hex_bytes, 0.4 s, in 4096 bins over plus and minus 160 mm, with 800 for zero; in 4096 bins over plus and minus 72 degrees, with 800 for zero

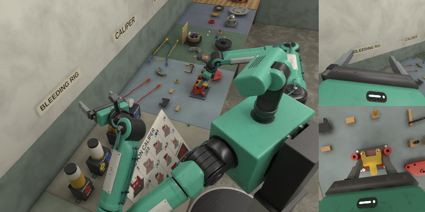R 209 1014 1205, -34 93 15, 41 0 91, 66. L -258 600 640, -66 7 75, 74 22 64, 110. Base. Camera 1099, -4 71 70, 100 6 0

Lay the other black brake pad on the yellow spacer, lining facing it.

84480075F800800800677800800800800800800000800800800
